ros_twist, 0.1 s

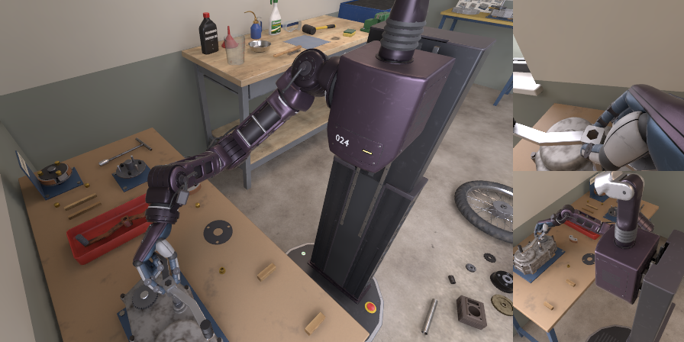R 571 -94 994, 5 73 -68, 100 -7 0, 8, tips 13 24 104, 13 52 105, 6 37 52, -9 36 47, -18 35 43. Base. Camera 614 199 1490, -52 -54 -66, -72 70 -1

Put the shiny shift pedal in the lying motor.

twist: {linear: {x: -0.001, y: 0.003, z: -0.031}, angular: {x: -0.03, y: -0.04, z: 0.00}}
gripper: {position: 0.000}
thumb: {thumb_x: 0.000, thumb_y: 0.000, thumb_z: 0.000}
index: {index_x: 0.000, index_y: 0.000, index_z: 0.000}
middle: {middle_x: 0.000, middle_y: 0.000, middle_z: 0.000}
ring: {ring_x: 0.000, ring_y: 0.000, ring_z: 0.000}
little: {little_x: 0.000, little_y: 0.000, little_z: 0.000}
cmd_vel: {linear: {x: 0.000, y: 0.000}, angular: {z: 0.00}}
